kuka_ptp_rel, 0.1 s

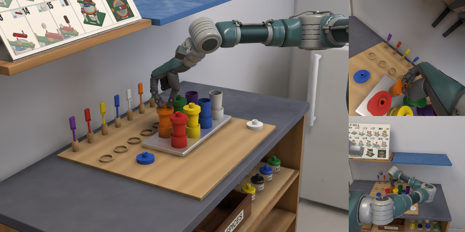R joints 71 45 -74 98 49 -68 53, 624 -127 122, 2 5 -100, 100 6 2, 6, tips 14 35 124, 24 56 126, 6 57 125, -10 43 56, -22 42 51. Torso joints 691. Base. Camera -54 961 613, 47 -79 -38, -86 -50 -2

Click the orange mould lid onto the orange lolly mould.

PTP_REL {A1 0.49, A2 0.08, A3 0.33, A4 0.30, A5 0.49, A6 -0.66, A7 -0.17}
GRIP(0.0)
SET_thumb({thumb_x -2.0, thumb_y -6.0, thumb_z 2.0})
SET_index({index_x 1.0, index_y 2.0, index_z 1.0})
SET_middle({middle_x 0.0, middle_y 2.0, middle_z 1.0})
